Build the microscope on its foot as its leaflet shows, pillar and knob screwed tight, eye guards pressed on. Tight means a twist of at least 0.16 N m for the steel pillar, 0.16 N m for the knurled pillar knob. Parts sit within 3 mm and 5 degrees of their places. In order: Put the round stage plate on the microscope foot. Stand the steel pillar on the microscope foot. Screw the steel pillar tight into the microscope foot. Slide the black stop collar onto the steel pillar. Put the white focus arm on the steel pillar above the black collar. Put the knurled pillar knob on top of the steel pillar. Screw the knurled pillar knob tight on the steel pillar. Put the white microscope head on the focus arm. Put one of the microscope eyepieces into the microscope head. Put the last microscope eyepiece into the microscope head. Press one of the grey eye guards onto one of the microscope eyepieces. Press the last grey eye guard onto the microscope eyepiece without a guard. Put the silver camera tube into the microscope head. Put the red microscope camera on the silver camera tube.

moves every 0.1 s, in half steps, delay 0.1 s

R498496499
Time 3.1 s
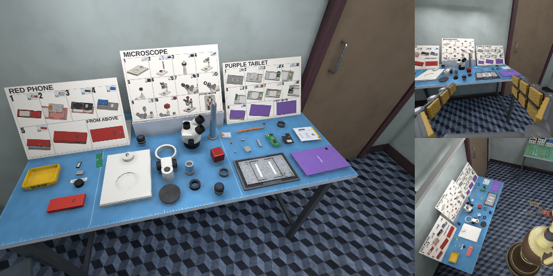C544 R559616258496518598600495505132e560500190

B502498500
B507494500
B515489500
R500500503 B523483500
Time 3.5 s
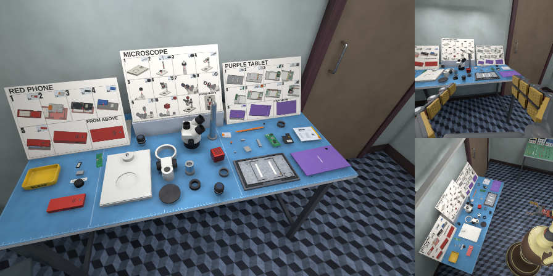C544 R560616259496517598600495505132e561499191

B529477500
B535472500
B541468500
B546464500
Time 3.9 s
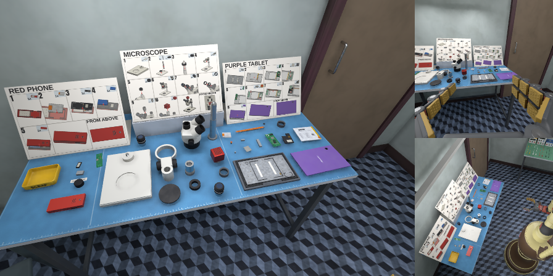C544 R570616276496518598600495505132e572500208

B549462500
B551460500
B552459500
B552459500
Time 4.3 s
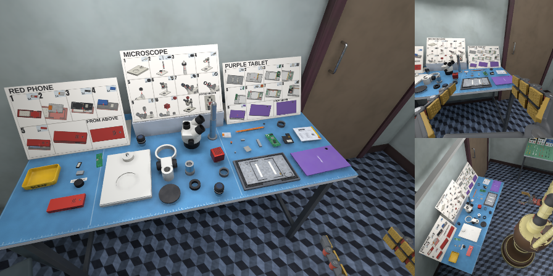C544 R584616298496518598600495505132e586499230

B551461500
B548463500
B545466500
B540469500
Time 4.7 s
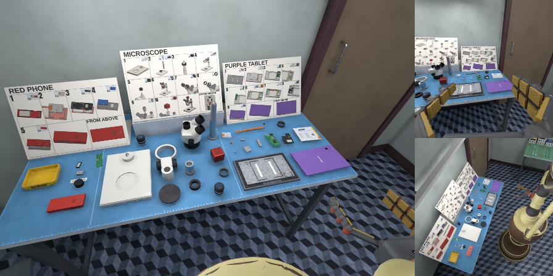C544 R596616318496518598600495505132e596499247

B534473500
B527479500
B520485500
B512490500
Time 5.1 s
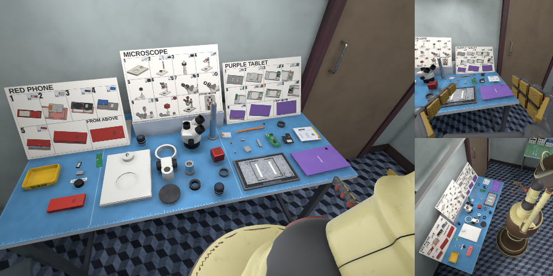C544 R605617332496518598600495505132e606499262

hold
hold
hold
hold
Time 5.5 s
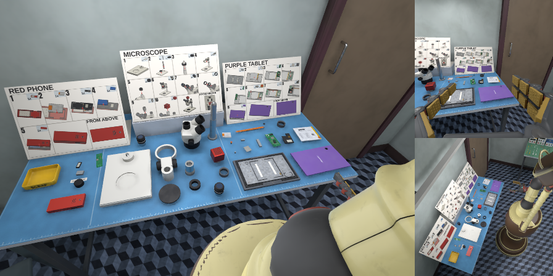C544 R606616334496518598600495505132e608499266

hold
R488494503496494499462
R470488502491486498500
R441480505485472496500
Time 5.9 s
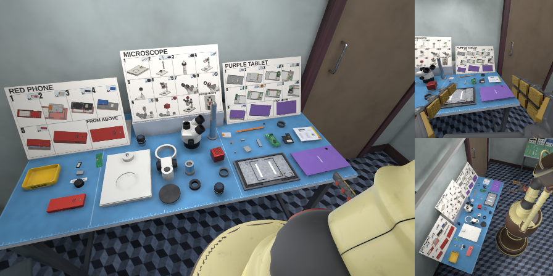C544 R605616334493520598600495508132e607499266

R415474508478460496500
R393466513471448492500
R379462515467440487500
R372460514467436484500
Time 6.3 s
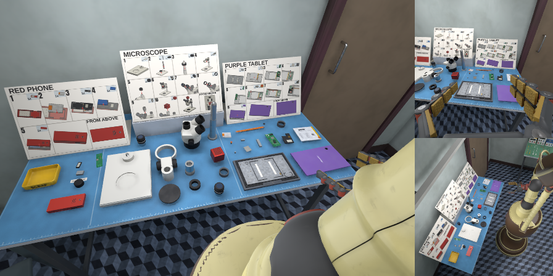C544 R587611337467536587593495538121e596485272

R371464513469436481500
R375478511472436478500
R379492509476438476500
R384504509480442474500
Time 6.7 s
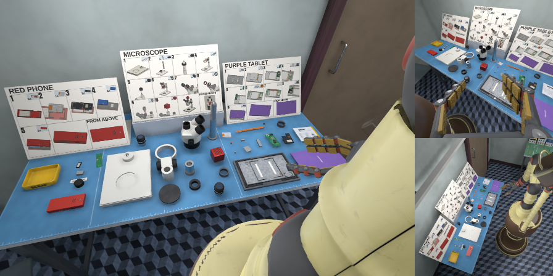C544 R558606341440562551562496578094e566466284

R389514510484446475500
R393518510487448475500
R394518509490448474500
R396516510492450471500
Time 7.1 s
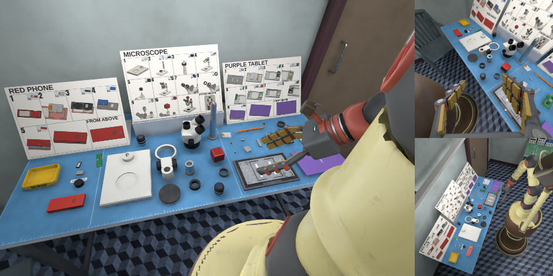C544 R539609343439576523532497595094e555463289

R397516509495450471500
R399516510498450473500
R397516511501450473500
R398516514505450471500
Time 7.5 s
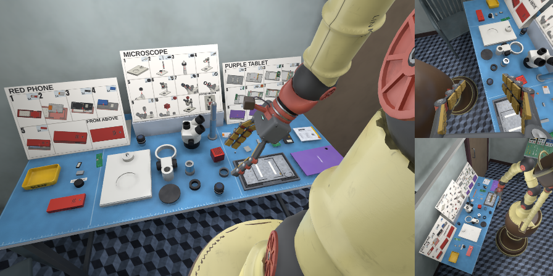C544 R518614346453588499496498600094e541462294

R396516513508450471500
R392518512509448472500
R388518514512446471500
R388518514515444474500
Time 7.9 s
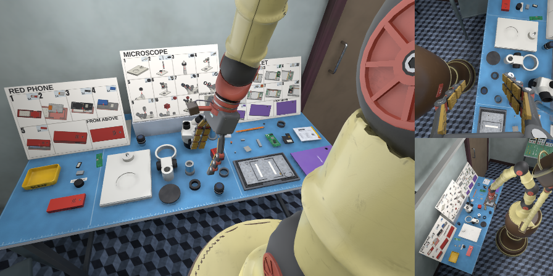C544 R497618349476597490459499591094e526462300

R391518516518446476500
R406516513516454482500
R423512508515462487500
R447506507512472491500
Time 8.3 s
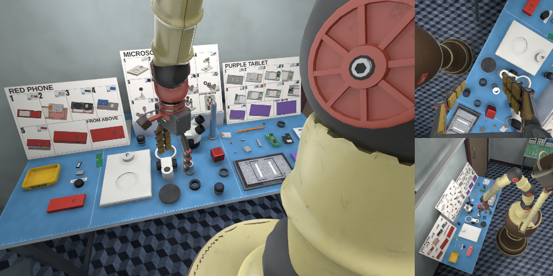C544 R475622353496600495429501571094e509465304

R466502504506482495500
R483500502503490500500
hold
R501498498502500501500
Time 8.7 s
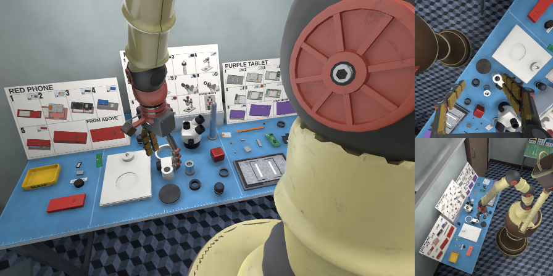C544 R468623354500600500421500562094e503467304

hold
hold
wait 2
R504496498
R505494496
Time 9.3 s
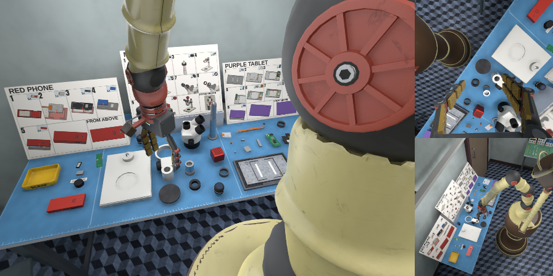C544 R468623354500600500421500562094e503467304

R505494496
R505496496
hold
hold
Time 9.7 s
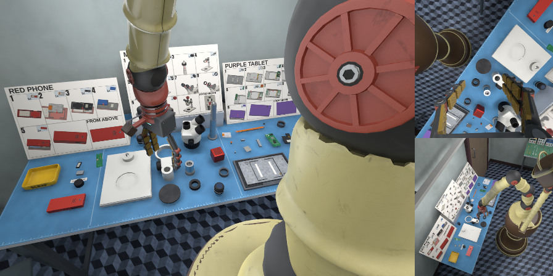C544 R469623354500600500421500562094e503467304

R501498498
R501506498e493512509
R501520498e493524509
R502534497e491538511
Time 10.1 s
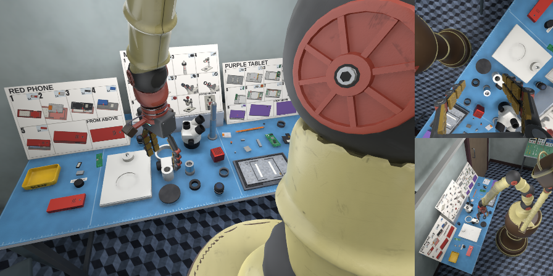C544 R469624354500600500421500562094e503467304

R502542497e493542512
R503536500e495540509
R503532500e497538508
R501526498e498536503
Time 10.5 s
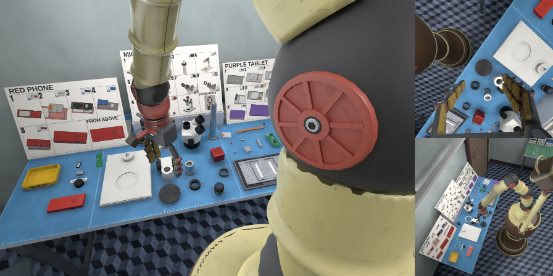C544 R469633354500600500421500562094e502475305

R502528497e496536505
R502530497e495536506
R503528500e495536506
R501526498e498534503
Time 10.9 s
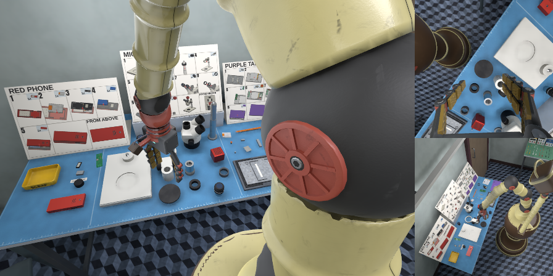C544 R469640354500600500421500562094e502483305

R501526498e498536503
R502530497e496536505
R503530500e495536506
R503528500e496536505
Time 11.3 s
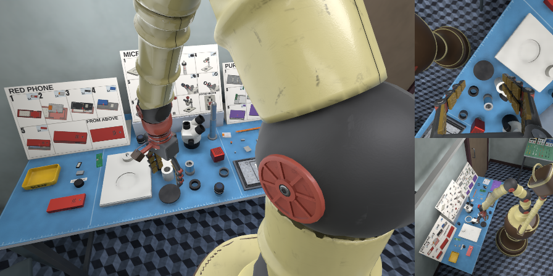C544 R469646354500600500421500562094e502488305

R501528498e498536503
R502530497e496538505
R502528497e496536505
R501524498e498534503
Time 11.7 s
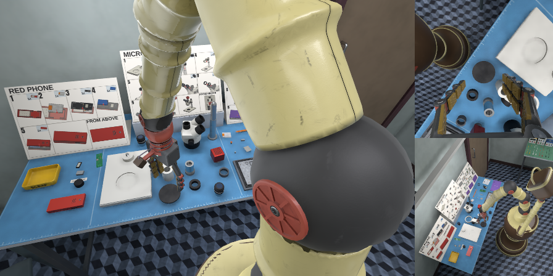C544 R469654354500600500421500562094e502497305

R501514498e502530497
hold
hold
hold
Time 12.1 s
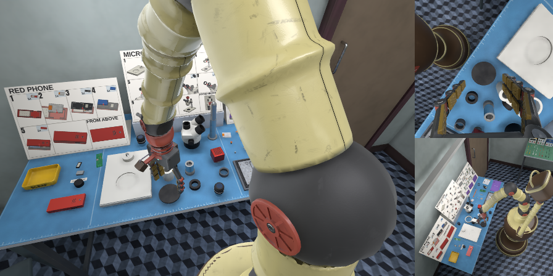C544 R469656354500600500421500562094e503500304

hold
hold
hold
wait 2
R497506490
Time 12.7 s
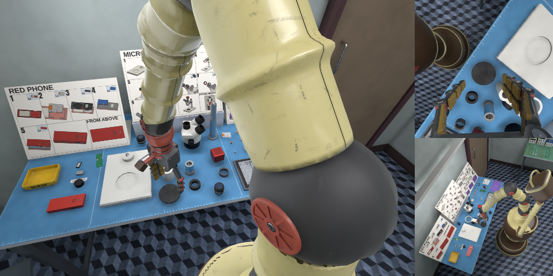C544 R469656354500600500421500562094e503500304

R494518485
R494534488
R498544496
R501538498
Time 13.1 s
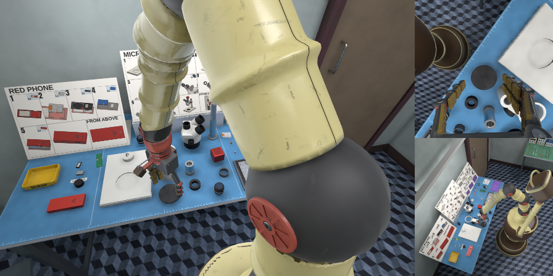C544 R468663352500600500421500562094e499503307

R502526497
R501516498
R502514497
R501508498
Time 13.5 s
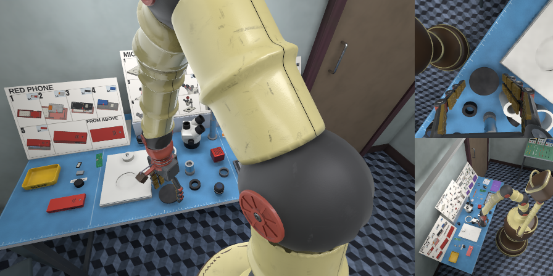C544 R468668352500600500421500562094e497506310

hold
hold
R503496500500500500476
hold
hold
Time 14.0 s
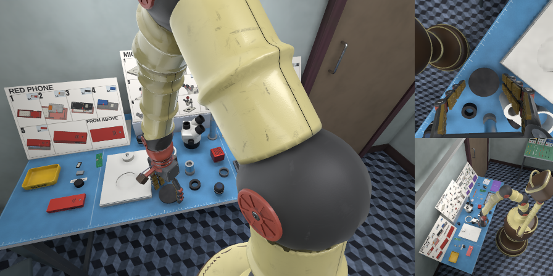C544 R468668352500600500421500562094e497506311

R502498497
hold
hold
R501496498
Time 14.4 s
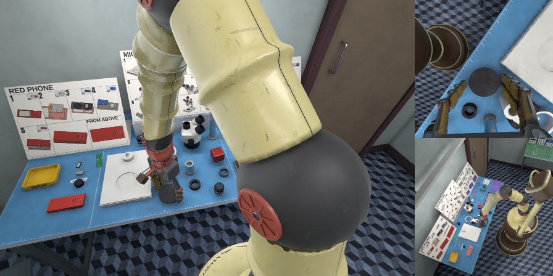C544 R468668352500600500421500562080e497506311

hold
hold
hold
hold
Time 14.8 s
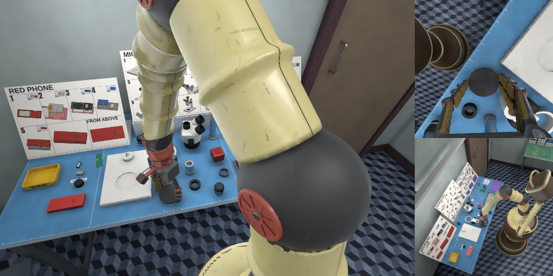C544 R468668352500600500421500562078e497506311

hold
R501488498
R500476500
R488458503500510500500
R472446506500520500500
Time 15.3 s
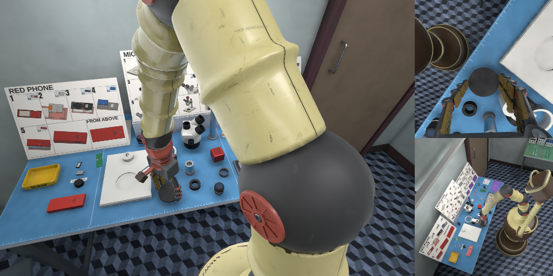C544 R467666352500600500422500562078e497505310

R446434514500536500500
R427436519499548502500
R409454526499554502500
R402478528499554502500
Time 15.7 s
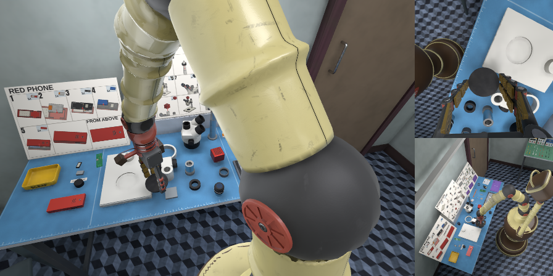C544 R455653356500600500442500582078e497502304

R399498528500554500500
R406512526499552502500
R420522521500546503500
R436526516502538504500
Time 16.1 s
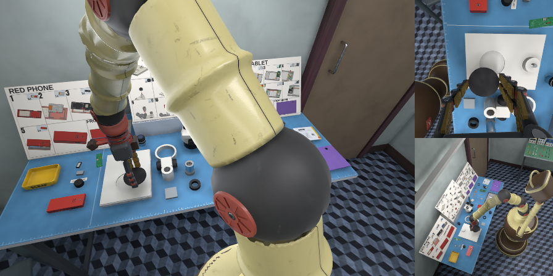C544 R432655363501600499481501598078e484510310

R459522511503528502500
R475518506502518501500
R488514503500510503500
R494514501
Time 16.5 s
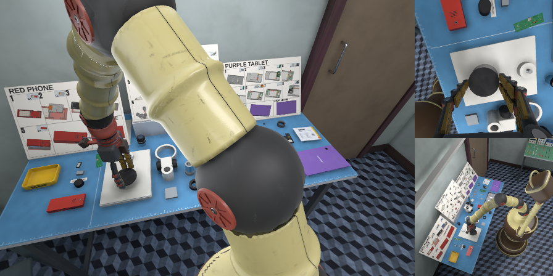C544 R426660364501600499495501600078e479514313

R500514500
R501514498
hold
hold
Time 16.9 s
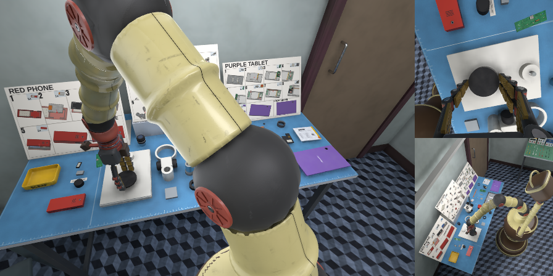C544 R425664365500600499496501600078e477517314

hold
R503496500500502500500
hold
hold
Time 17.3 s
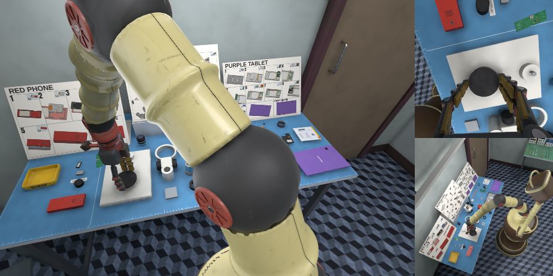C544 R425663365500600499497501600078e477517314

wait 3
R501494496
hold
R501496498
hold
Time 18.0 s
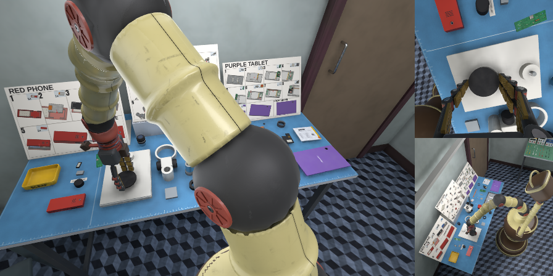C544 R425663364500600499497501600078e477517314

hold
hold
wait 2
R503500500501498498500
R504504501
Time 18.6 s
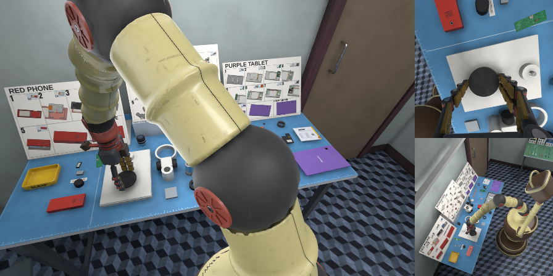C544 R425663365500600499497501600078e477517314

R503506500
R503506500
R503506500
R503506500
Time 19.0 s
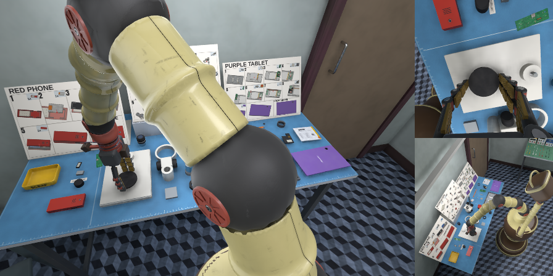C544 R425665365501600500496500600078e476518315

R501502498
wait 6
R502498497500500500515
hold
hold
hold
hold
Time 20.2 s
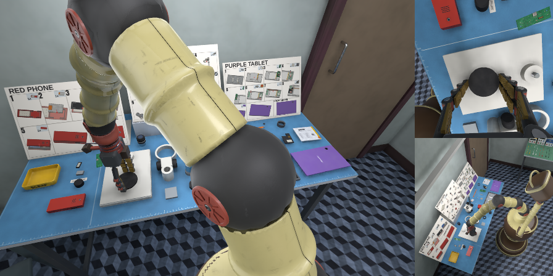C544 R425666365501600500496500600078e476519315

hold
hold
hold
hold
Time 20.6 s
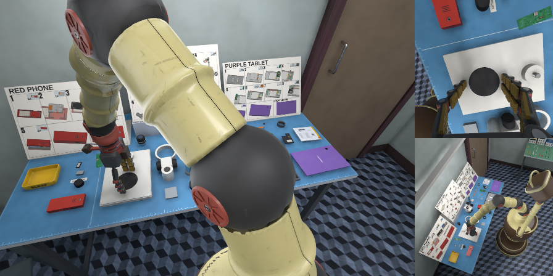C544 R425667365501600500496500600093e476519315

hold
R503490500
R501480498
R508464503502494501460
R517448511500484500460
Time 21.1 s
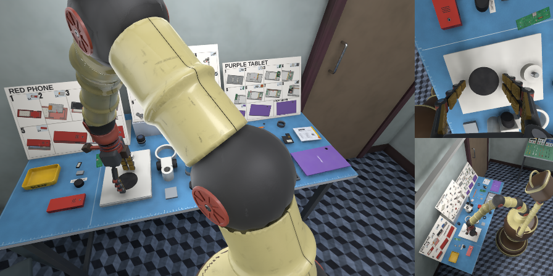C544 R425665365501600500496500600093e477517314

R539438528500464500460
R563440549500438500500
R582444564500418500500
R590444570500410497460
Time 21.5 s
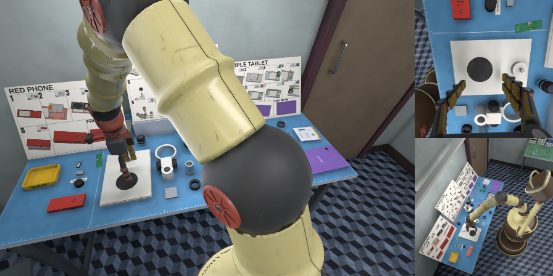C544 R432654371500600500470500596091e484512314

R592442571500406497461
R592440571500404497500
R593440573501406498500
R593440573501406498500
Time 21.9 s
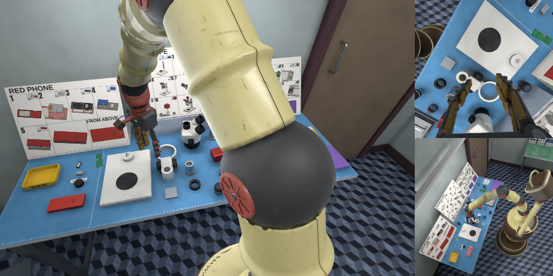C544 R453642388500600500413500549054e499506317

R593440573500406497500
R592440574500404497500
R592442574501404498500
R593442573500406500500
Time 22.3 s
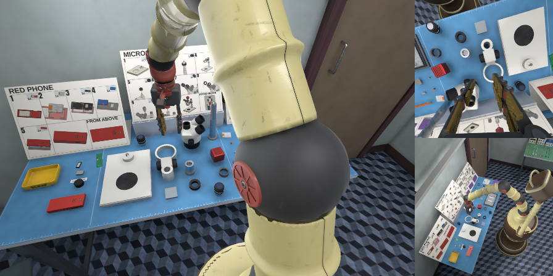C544 R473630403500600499401500484045e509505320

R593440573501406498500
R593440573501406498500
R588446569501410498500
R582456564501416498500
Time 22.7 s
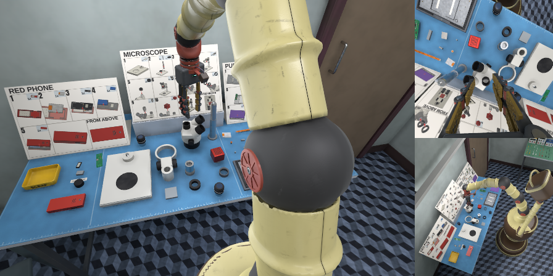C544 R489620416500600499427499431045e515505324

R571470555501428498500
R560480547501442498500
R547488534501456498500
R533494523501470498500
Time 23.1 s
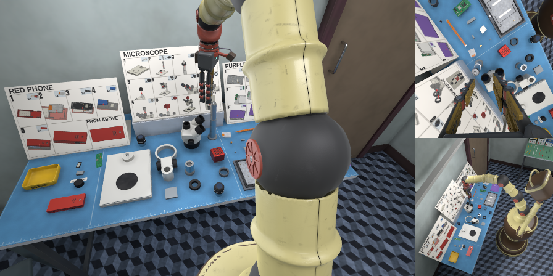C544 R506613430500600499476499403045e521509331

R519494512501484498500
hold
hold
hold
